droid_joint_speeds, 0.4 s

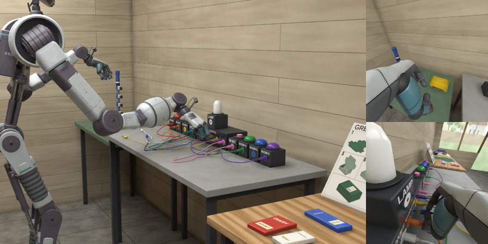R joints 46 10 -20 74 -27 -95 114, 833 -305 40, 41 -9 -91, -11 -99 4, 0, tips 25 44 133, 27 72 135, 9 56 79. L joints 11 51 26 117 48 -80 55, 595 554 302, 30 -36 -88, -76 -64 0, 10, tips 24 -37 133, 26 -80 135, 9 -54 93. Torso joints 540. Base. Camera -360 -2345 553, 45 87 -17, 89 -46 -1

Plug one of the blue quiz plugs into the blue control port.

[0.00, -0.01, -0.01, -0.07, -0.06, 0.16, 0.15, 1.00, 0.001, 0.023, -0.011, 0.003, -0.023, -0.011, 0.000, 0.000, 0.000, 0.01, 0.00, -0.02, -0.01, 0.00, 0.00, 0.00, 0.92, 0.000, 0.000, 0.000, 0.000, 0.000, 0.000, 0.000, 0.000, 0.000, 0.000, 0.000, 0.000, 0.000]
